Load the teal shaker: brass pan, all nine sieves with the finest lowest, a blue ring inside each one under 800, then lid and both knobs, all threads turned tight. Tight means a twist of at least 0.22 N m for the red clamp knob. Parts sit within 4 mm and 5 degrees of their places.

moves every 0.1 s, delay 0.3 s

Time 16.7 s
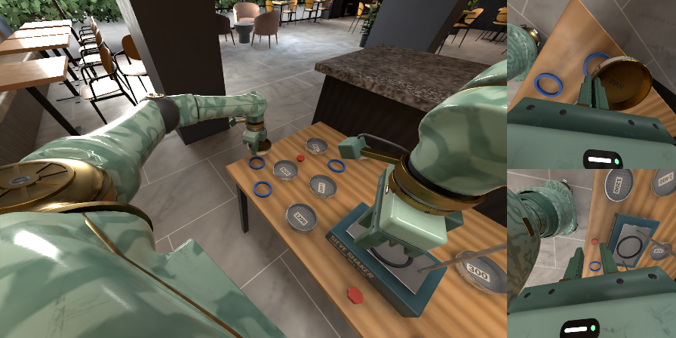C548 R548573276499600500559500581030e605509231 L501624383500600500542500591004e443554343

R513504491500520500500
R513503491500520500500
R512503491500520500500
R512503492500520500500
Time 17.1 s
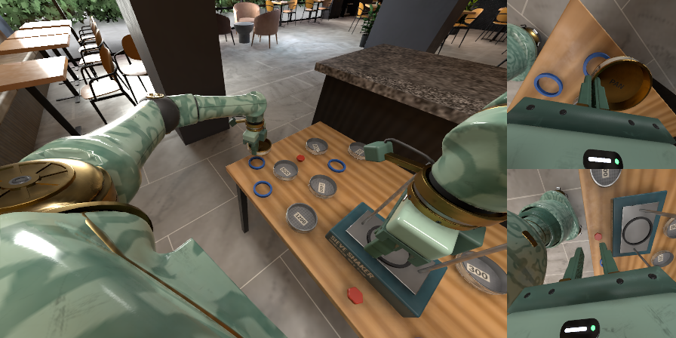C548 R554575273499600500580501561030e609511226 L501624383500600500542500591004e443554343

R512504492500520500500
R512504491500519499500
R513504491500520499500
R513503491500520500500
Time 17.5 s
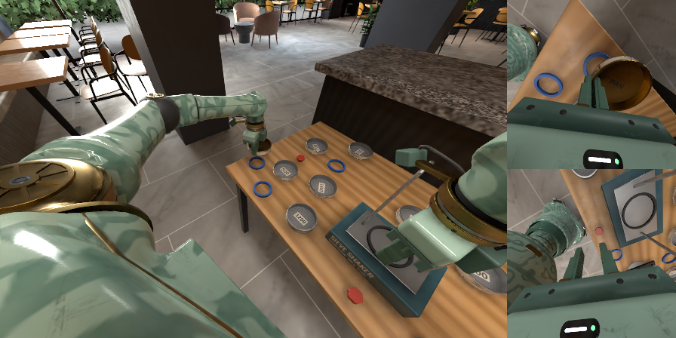C548 R559577270499600500594501535030e612513221 L501624383500600500542500591004e443554343

R513503492500520500500 L501498497
R512504492500520500500 L507497485500503500500
R512504491500520500500 L515495471500506500500
R512503491500520500500 L521494459501509500500
